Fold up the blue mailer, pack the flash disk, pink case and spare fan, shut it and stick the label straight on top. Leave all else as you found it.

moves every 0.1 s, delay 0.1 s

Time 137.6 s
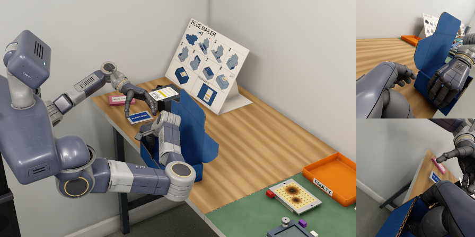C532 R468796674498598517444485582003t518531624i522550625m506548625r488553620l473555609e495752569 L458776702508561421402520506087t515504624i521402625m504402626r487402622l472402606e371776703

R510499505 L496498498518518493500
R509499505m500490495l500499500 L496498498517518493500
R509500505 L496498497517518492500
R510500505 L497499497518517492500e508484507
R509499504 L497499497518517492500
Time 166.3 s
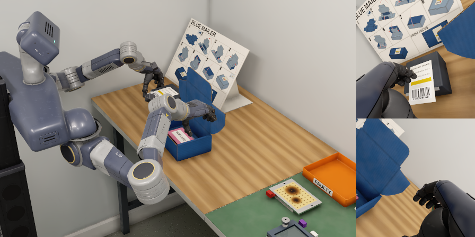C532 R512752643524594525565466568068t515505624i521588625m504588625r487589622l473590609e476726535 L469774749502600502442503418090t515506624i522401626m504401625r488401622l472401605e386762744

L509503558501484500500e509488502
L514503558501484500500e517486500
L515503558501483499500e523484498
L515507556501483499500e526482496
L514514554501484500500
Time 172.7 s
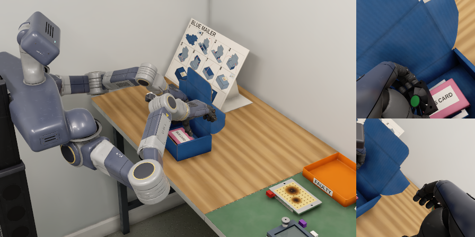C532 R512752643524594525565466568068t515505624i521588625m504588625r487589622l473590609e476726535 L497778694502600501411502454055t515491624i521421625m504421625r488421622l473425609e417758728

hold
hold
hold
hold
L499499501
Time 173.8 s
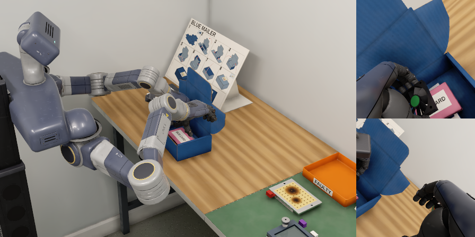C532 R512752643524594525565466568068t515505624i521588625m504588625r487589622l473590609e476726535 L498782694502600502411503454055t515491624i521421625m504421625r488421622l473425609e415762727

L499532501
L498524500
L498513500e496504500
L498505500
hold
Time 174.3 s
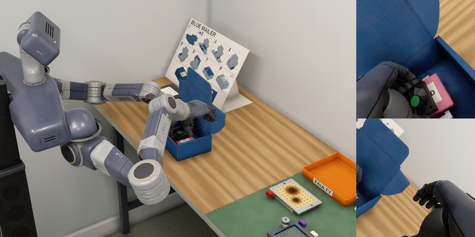C532 R512752643524594525565466568068t515505624i521588625m504588625r487589622l473590609e476726535 L498795695503600502411503454055t515491624i521421625m504421625r488421622l473425609e412767727

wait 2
Lt499491500i500505500m500503500r500502500
Lt501500500i500500501m500501500r500501500
Lt500501500i500499500m500499500r500498500l500498500
Lt500502500i500497500m500497500r500497500l500497500
Lt500503500i500496499m500496500r500495500l500495500
Lt500504500i500494500m500494500r500493500l500491500
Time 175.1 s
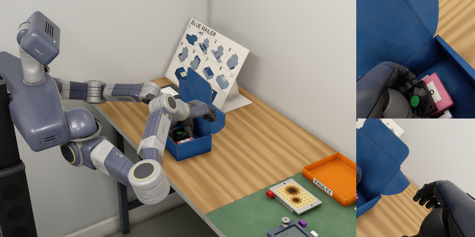C532 R512752643524594525565466568068t515505624i521588625m504588625r487589622l473590609e476726535 L498795695502600502411503454060t515493625i521418626m504418625r487418622l473422609e412767727

Lt500501500m500494500l500491501
Li500497500m500494500
Lm500498500
Lt500499500l500498499
L499487500m500501500
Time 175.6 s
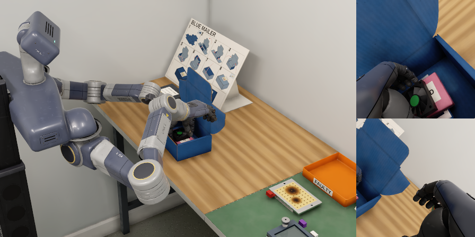C532 R512752643524594525565466568068t515505624i521588625m504588625r487589622l473590609e476726535 L498795695503600502411503454068t515495625i521412626m504411625r487412622l473412610e412767727

L498465499
L494453502498500499500l499497499
L490454509496501498500e499482511
L483464521491501496500e483494518
L475475534485500493500e463512522
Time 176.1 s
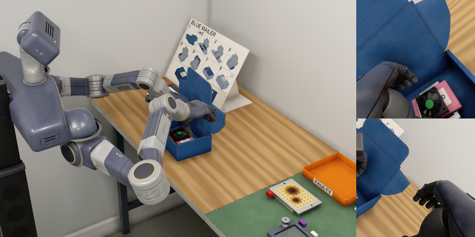C532 R512752643524594525565466568068t515505624i521588625m504588625r487589622l473590609e476726535 L495776697505600497411503454067t515494624i521412626m504412625r487412622l473413610e411761732

Re503507502 L477485533486500493500
Re507520506 L488493517493500496500
Re509528507 L497499503498500499500
Re509530510 L501500498
Re508529511
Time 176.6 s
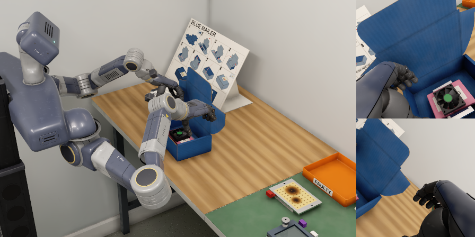C532 R512752643524594525565466568068t515505624i521588625m504588625r487589622l473590609e479737537 L488771707513597481411503454067t515494624i521412626m504412625r487412622l473413610e401765736

R496495511500503499500e517520523 L492496510496500498500
R492486530501508497500e530498540 L479490529487500494500
R489479544502511496500e535476552 L470486543481500491500
R489476548503512496500e530464558 L469484547480500490500
R490477546503512496500 L477485542480501490500
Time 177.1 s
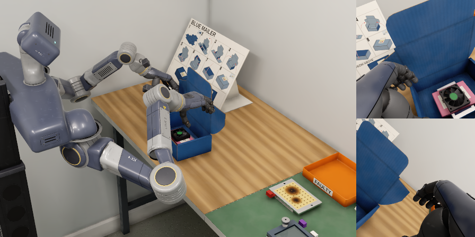C532 R510745657530592524571461558068t515505624i521588625m504588625r487589622l473590609e493732559 L480766719522590462412502453067t515494624i521412626m504412625r487412622l473413610e385774738

R490478544503512495500 L489487536478501489500
R492480545503510496500 L500488534477500489500
R495484546503508497500e502479559 L505489533477500489500
R499489547502505498500e497484553 L508491531476500488500
R504494548501502498500e495493547 L510492528476500488500
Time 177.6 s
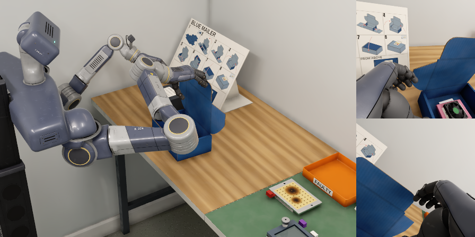C532 R507736680540589522578454543068t515505624i521588625m504588625r487589622l473590609e497721587 L478759737536564432411501454067t515494624i521412626m504412625r487412622l473413610e382778735

R507499548e493498543 L519493524482500491500
R508501547e491500541 L533495519491500495500
R505511539e492506534 L537499502
R501529525e496516523 L531507475
R499531512e500517509 L522510461
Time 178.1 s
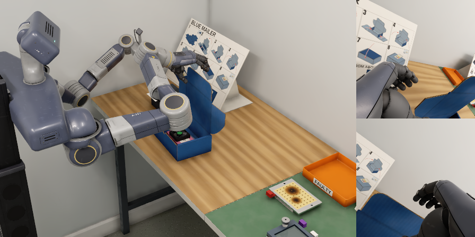C532 R510738708542588521578453541068t515505624i521588625m504588625r487589622l473590609e493721612 L493756746543537418411500454067t515494624i521412626m504412625r487412622l473413610e393775734

R498516502 L516507464
L513504471500500500500
L512504474
L509503480
L504501490
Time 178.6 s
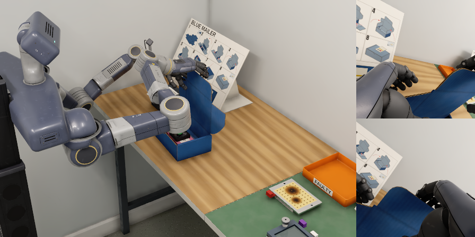C532 R510745710542588522578453541068t515505624i521588625m504588625r487589622l473590609e493723613 L502760729542538418411500454067t515494624i521412626m504412625r487412622l473413610e395780729

R500499499
hold
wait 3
R500499498 L499499498
hold
R499499498
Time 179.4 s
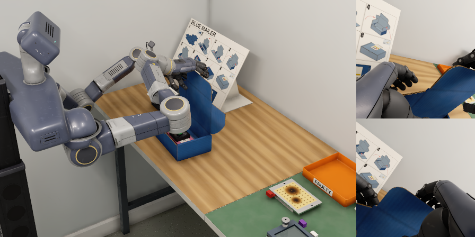C532 R510744710542588522578453541068t515505624i521588625m504588625r487589622l473590609e493723613 L502760728543538418411500454067t515494624i521412626m504412625r487412622l473413610e395781728

L500499499
hold
Lt500496500i500504500m500504500r500504500l499500499
Lm500505500l499501499
Lt500496500i500505500m500505500r500504500
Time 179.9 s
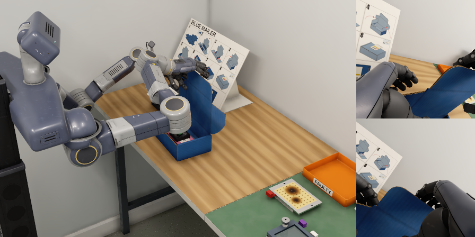C532 R510744709542588522578453541068t515505624i521588625m504588625r487589622l473590609e493723613 L502760728543538418411500454061t515492625i521415626m504415625r487415622l473416611e395780729

Lt500496500i500505500m500505500r500505500
Lt500496500i500505500m500505500r500505500l499497498
Lt500496500i500505500m500505500r500505500l499497498
Lt500496500i500505500m500505500r500505500l499492498
Lt500496500i500505500m500505500r500506500
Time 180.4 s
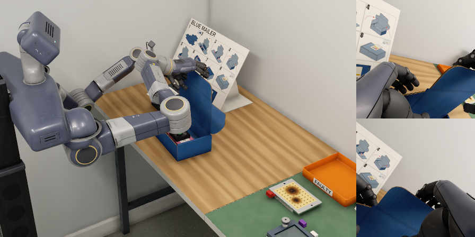C532 R510744709542588522578453541068t515505624i521588625m504588625r487589622l473590609e493723613 L502760728543538418411500454048t515486625i521423626m504423625r488422622l473416611e395780729

Lt500496500i500505500m500505500r500506500
Lt500496500i500506500m500505500r500506500
Lt500496500i500506500m500505500r500506500
Lt500496500i500506500m500505500r500506500
Lt500496500i500506500m500505500r500506500
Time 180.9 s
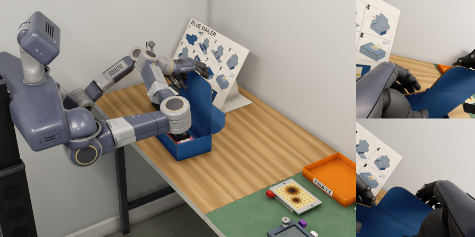C532 R510744709542588522578453541068t515505624i521588625m504588625r487589622l473590609e493723613 L502760728543538418411500454034t515480625i521432626m504431625r488432622l472409609e395780729

Lt500496500i500506500m500505500r500506500
Lt500496500i500506500m500505500r500506500
Lt500495500i500506500m500505500r500506499
Lt500495500i500506500m500505500r500506499
Lt500495500i500506500m500505500r500506500
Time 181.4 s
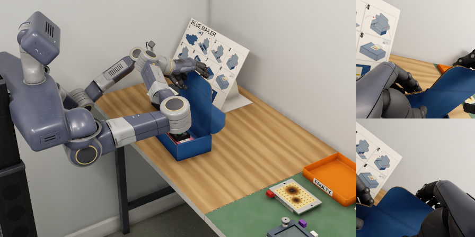C532 R510744709542588522578453541068t515505624i521588625m504588625r487589622l473590609e493723613 L502760728543538418411500454019t515474625i521441626m504439626r488441621l472409609e395781729

Lt500495500i500506500m500505500
Lt500495500i500507500m500505500r500505500
Lt499495500m500506500r500504500
Lt499495500m500506500r500503500
Lt500495500
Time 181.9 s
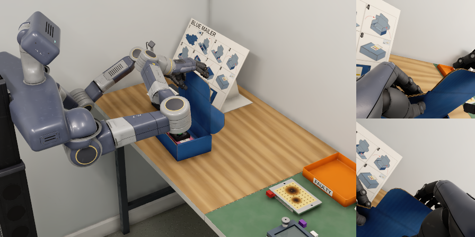C532 R510744709542588522578453541068t515505624i521588625m504588625r487589622l473590609e493723613 L502760728543538418411500454004t515467625i521449626m504446626r488448622l472409609e395780729

Lt500495500
Lt501494498i500505498m500502499r500505500
Lt502484494i499510496m500505497l500501500
Lt503475489i498515494m500508496r501505498
Lt503472487i498516493m501507496r501506497l500502501
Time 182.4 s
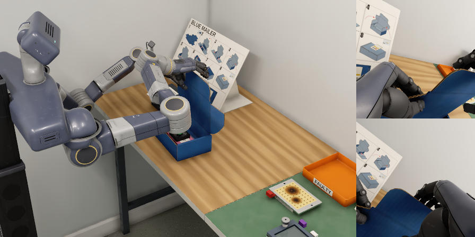C532 R510744709542588522578453541068t515505624i521588625m504588625r487589622l473590609e493723613 L502760728543538418411500454000t515463624i520451625m504450625r487451623l472411609e395780729

Lm501508496l500503501
Li499516493r501505498l501502501
hold
Lm500507497
Lm500506497l500499500
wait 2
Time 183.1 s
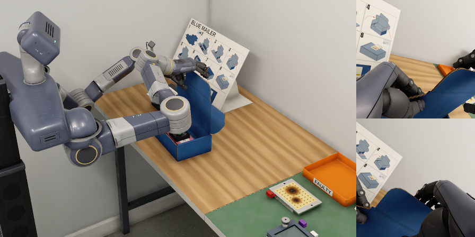C532 R510744709542588522578453541068t515505624i521588625m504588625r487589622l473590609e493723613 L502760728543538418411500454000t515464624i523452625m504451625r488452622l472412610e395781729

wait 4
L498501498
R498499498 L498503498500499500500
R491498494 L498504499
R483498491 L498506499
R480499490500500499500
R480500490501500498500
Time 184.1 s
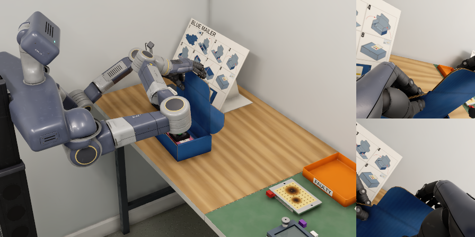C532 R505744707542588522578452541068t515505624i521588625m504588625r487589622l473590609e493723613 L502760728544537418412501453000t516464624i523452625m504451625r488452622l472412610e395782728

R480504490501499498500e501499497
R481508489501500498500l500499500
R482512490501500497500
R485516492501500497500i499498500 L501505501
R488521493501500498500r500499500l499500500 Lt501470487i497512494m501504497r501505497
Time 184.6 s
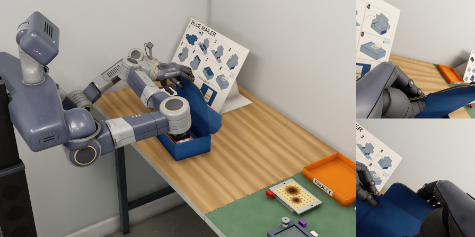C532 R495747702547585525574447540070t515505624i522590625m504590625r487590622l473590609e493724612 L501760727543537418411501454000t516465625i523454624m504452625r488452622l472412610e395782728

R491525495501500499500m500497500
R495526497501500499500i500496500r500498500e500509502
R498527499501500498500i500495501 Li500511495m500504498
R502527501m499496501
R506526502500501499500i500496501r500501500
